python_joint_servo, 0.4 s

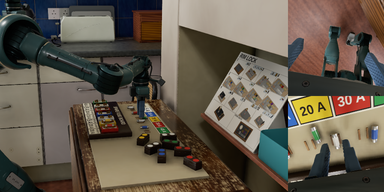R joints 47 57 -49 85 68 -91 60, 480 -398 799, 0 0 -100, -64 -77 0, 24. L joints 121 50 -89 126 -59 98 -102, 311 167 1076, 0 0 -100, 0 -100 0, 110. Torso joints 346. Base. Camera -701 -1288 1294, 77 57 -27, 60 -80 1
right.servo_j([0.828, 1.000, -0.858, 1.490, 1.193, -1.595, 1.046])
right.gripper.move(0.024)
left.servo_j([2.114, 0.872, -1.552, 2.196, -1.030, 1.709, -1.774])
left.gripper.move(0.110)
torso.move(0.346)
base.move(0.000, 0.000, 0.000)

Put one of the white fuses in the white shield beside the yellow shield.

right.servo_j([0.800, 0.993, -0.860, 1.474, 1.182, -1.554, 1.046])
